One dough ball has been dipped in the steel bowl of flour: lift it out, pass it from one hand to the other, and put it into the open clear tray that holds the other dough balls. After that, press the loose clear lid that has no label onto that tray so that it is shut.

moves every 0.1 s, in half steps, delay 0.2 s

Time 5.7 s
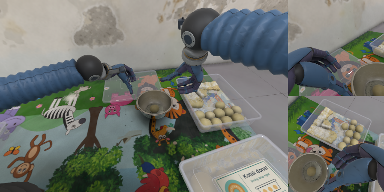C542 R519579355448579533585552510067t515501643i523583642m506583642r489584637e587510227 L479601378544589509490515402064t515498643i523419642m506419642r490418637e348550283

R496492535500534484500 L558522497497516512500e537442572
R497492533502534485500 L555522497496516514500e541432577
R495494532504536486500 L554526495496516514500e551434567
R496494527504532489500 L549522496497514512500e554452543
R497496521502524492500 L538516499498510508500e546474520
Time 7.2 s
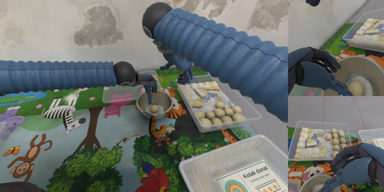C542 R520577369485585551588534468067t515501643i523583642m506583642r489584637e568532245 L501616375528596500468509406064t515498643i523419642m506419642r490418637e371532303

L509564496e543508481
L507550500e540504484
L509542496
L506528501
R500500500 L506520501
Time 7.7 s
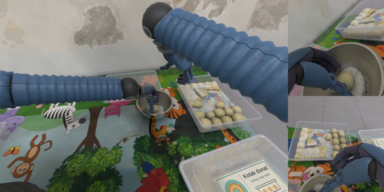C542 R520577369485585551588534468067t515501643i523583642m506583642r489584637e568532245 L503633374527596499468508406064t515499643i523419642m506419642r490418637e381535297

hold
L501504498
hold
hold
hold
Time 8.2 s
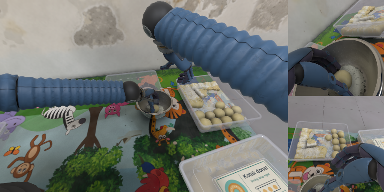C542 R520577369485585551588535468067t515501643i523583642m506583642r489584637e568532245 L504636374527596499468508406065t515499643i523419642m506419642r490418637e386535295

hold
L502506501
L502508501
hold
hold
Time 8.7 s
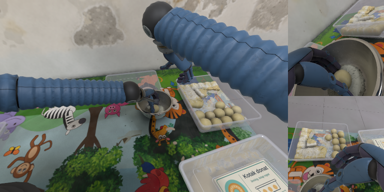C542 R520577369485585551588535468067t515501643i523583642m506583642r489584637e568532246 L504636374527596499468508406065t515499643i523419642m506419642r490418637e387535295

hold
Lt500498500i500502500m500502500r500502500
Lt500495500i500506500m500506500r500506500
Lt500491501i500509500m500509500r500509500
Lt499490501i500510500m500510500r500510500
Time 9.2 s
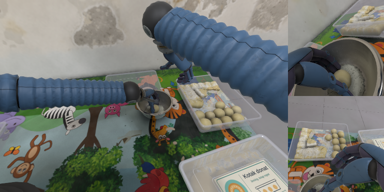C542 R520577369485585551588535468067t515501643i523583642m506583642r489584637e568532246 L504636374527596499468508406063t515498643i523420642m506420642r490419637e388535294

Lt499495500i500505500m500505500r500505500
Lt500495500i500504500m500504500r500504500
Li500502500m500501500r500505500
Lm500502499r500505500
Lt500498500i500503499r500505500
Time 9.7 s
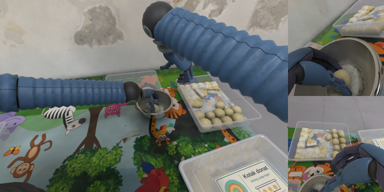C542 R520577369485585551588535468067t515501643i523583642m506583642r489584637e567532246 L504636374527596499468508406044t515488644i523429642m506429643r490430637e388535294

Lm500503499
hold
hold
L499488502
L499470502t500498500
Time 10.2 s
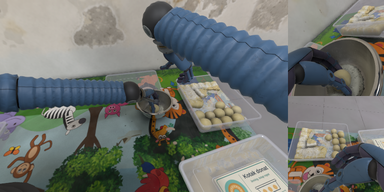C542 R520577369485585551588534468067t515501643i523583642m506583642r489584637e567532246 L504636374527596499468508406042t515487644i523431642m506430642r490436638e388535294

L496448500e445494526
L497414501e441488530
L494414503502502497500e445486526
R499502497 L491434499503502495500e450496517
L484444504510504492500e443502511
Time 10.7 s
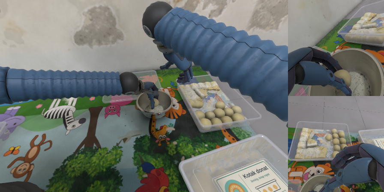C542 R520577369485585551588535468067t515501643i523583642m506583642r489584637e568532246 L503624374527596500468509406041t515486644i523431642m506430642r490436638e378534299

L481452505515508486500
L474466505519510479500
R496500500 L471472506523512476500i500502500
R475504492 L468478507526512476500t500498500
R451506485 L468478507527512474500m500502500
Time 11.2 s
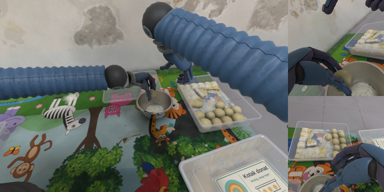C542 R520577369485585551588535468067t515501643i523583642m506583642r489584637e568532245 L498610375539591510465525410040t515486644i523431642m506430642r490436638e363536300

R441510482e475524504 L468480507525514473500r500501500
R438508483e475522506 L470480508524512475500i500502500
R438508483 L475484506521510480500
R442508485 L482492503516508484500r500501500
R464504490498498499500 L489498503m500502500
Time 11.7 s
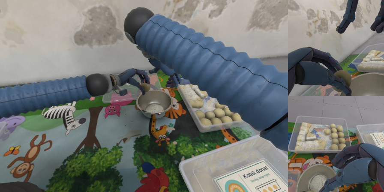C542 R507579365486585551588534468067t515501643i523583642m506583642r489584637e563537246 L491603378560576523464552423039t515485644i523432642m506431642r490437638e351548286

hold
hold
Lr500501500
R500502500
hold
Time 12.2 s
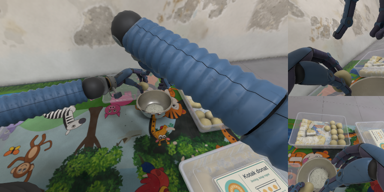C542 R501580363485585550589534468067t515501643i523583642m506583642r489584637e558541247 L490602379565572526464558427038t515485644i523433642m506432642r490437638e351553278

L500498500
L500496500
hold
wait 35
R491512511t500498500i500501500m500501500
R480526523t500496499i500503500m500503500r500502500
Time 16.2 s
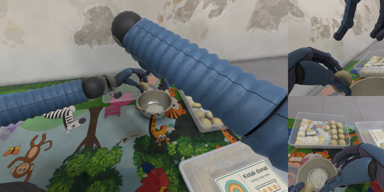C542 R501580363485585550589534468067t515501643i523583642m506583642r489584637e558541247 L490602379565572526464558427037t515485644i523433642m506432642r490438638e351553278

R468542535e466520526
R463552543e459524531
R468556544t500499500e458524529
R474552536501500503500e465520521
R485544530e472514516
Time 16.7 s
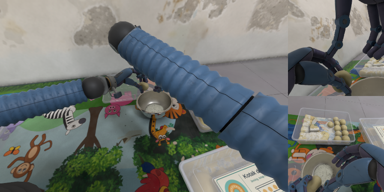C542 R495588370485585550589534468073t515498642i523586642m506586642r489586637e551545253 L490602379565572526465558427037t515485644i523433642m506432642r490438638e351553278

R489540523500500500500e477510512
R493532519e482508511 L500500500
R495522516e489504507
R498514508 L500500500
R499504502
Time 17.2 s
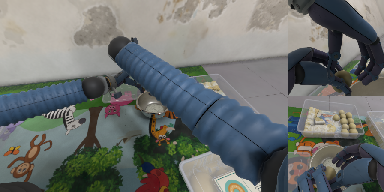C542 R491600378485585550588535468074t515497642i523586642m506586642r489586637e544549257 L490602379565572526465558427037t515485644i523433642m506432642r490438638e351553278

hold
hold
Rt500501500i500499500m500499500r500499500
Rt500504500i500495500m500496500r500495500
Rt500507501i500492500m500492500r500492500
Rt500510501i500490500m500490500r500490500
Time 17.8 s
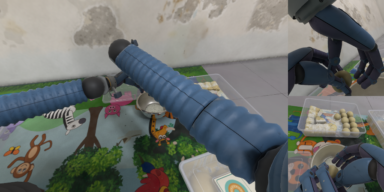C542 R491602379485585550588535468073t515498642i523585642m506585642r489585637e543549258 L490602379565572526465558427037t515485644i523433642m506432642r490438638e351553278

Rt500510501i500490500m500489500r500490500
Rt500502500i500499500m500499500r500495500
Rt500503501i500498500m500499500r500495500
Rt500502500i500498500m500498500r500498500
Rt500505500i500495500m500495500r500498500 Li500501500
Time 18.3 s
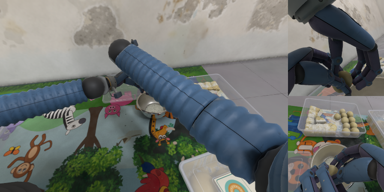C542 R491602379485585550588535468051t515509644i523575642m506575642r489573637e543549258 L490602379565572526465558427037t515485644i523433642m506432642r490438638e351553278

Ri500496500m500495500
Ri500498500m500499500r500497500
Rt500503501i500498500m500499500r500495500
Ri500497500
hold
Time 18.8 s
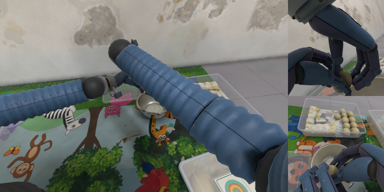C542 R491602379485585550588535468044t515512644i523571642m506571642r489569637e543549258 L490602379565572526465558427037t515485644i523433642m506432642r490438638e351553278

Rt500503500i500498499
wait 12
Rm500499499r500499500
hold
Rm500499500
hold
hold
hold
hold
hold
hold
Ri500498500
hold
Rm500499500
hold
hold
Rm500499500
hold
hold
Rt500503500 Lr500501500
Rm500499499
Rm500498499r500499500
Ri500498500
hold
hold
hold
hold
hold
hold
hold
Rr500499500 Lr500499500
Rt500501500 Lt499504500i500496500m500496500r500493500
Lt499510499i500490500m500491500r500485500
Lt500512499i500488500m500489500r500485500
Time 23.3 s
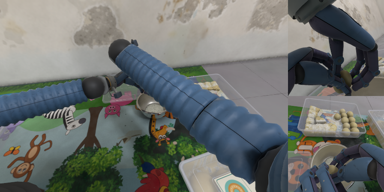C542 R491602379485585550588535468039t515514644i523568642m506569642r489563637e543549258 L490602379565572526465558427037t515485644i523433642m506432642r490439638e351553278

Lr500488500
hold
Rm500499500
hold
R503500502 L497498498
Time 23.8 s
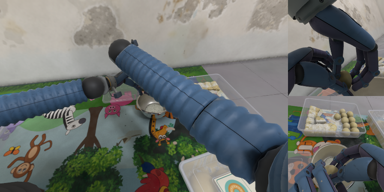C542 R491602379485585550588535468039t515514644i523568642m506569642r490563637e543549258 L490602379565572526465558427062t515497643i523421642m506421643r490420638e351553278

R513504505 L489488496
R529508510 L477476491
R554510515499496497500e532480498 L466464487
R577508515499490495500e550468497 L459460487
R596506514497486494500e561458494 L453464493500498500500
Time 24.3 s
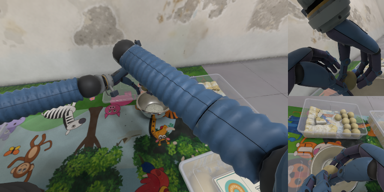C542 R495603380485585550588535468039t515514644i523568642m506569642r490563637e544548258 L487598377564572526465558427062t515497643i523421642m506421643r490420638e347553279

R604506512496484491500e563454491 L450478503498496503500
R608504514496482491500e563450491 L440496523497494510500
R606504513496482491500e561450491 L433516540495490513500
R606504513496482491500e556450491 L429532551491488516500
R607504511496484491500e552450491 L428540555490488517500
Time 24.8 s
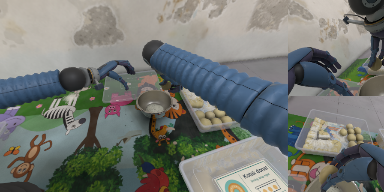C542 R522605383484588545594527481039t515515644i523568642m506569642r490563637e559537256 L472593380560575527465555425062t515497643i523421642m506420643r490420638e331548284

R608502514496484491500e548450493 L425536561493488517500
R606504513496482491500e545452494 L426540556493486517500
R606504513496482491500e541454496 L426540556492486518500
R607502511498484492500e537454496 L426536559492486518500e488456544
R607502511498484492500e532458498 L426536559492488518500
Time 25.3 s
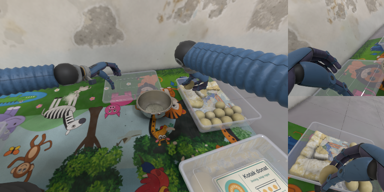C542 R551607386484591539598519496039t515515644i523568642m506569642r490563637e572524254 L452604394544585528467544417062t515497643i523421642m506420643r490420638e323539293

R604506512496484491500e527462502 L427540557492488518500
R603508514497484489500e522468506 L426540559492486518500
R594518513498484492500 L426540559492486518500
R574536516499488495500 L426538559493486519500
R554558518499494495500 L426538559493486519500
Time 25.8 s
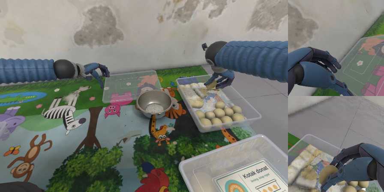C542 R579609389486593534599511510039t515515644i523568642m506569642r490563637e581514255 L432615410526593525471533410062t515497643i523421642m506420643r490420638e322528303

R534580517 L430542556492488518500e532472533
R518588517 L433536556493488517500e535472532
R508576514501500498500 L446526545495490513500
R502558508 L465518528497494510500
R499538502m500499500 L484508512
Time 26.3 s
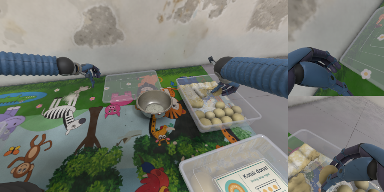C542 R590627393486594532598509515039t515515644i523568642m506569642r490563637e574521261 L412625426508597521477522405062t515497643i523421642m506420643r490420638e329521311

R498522499 L496502502
hold
hold
hold
L500502500
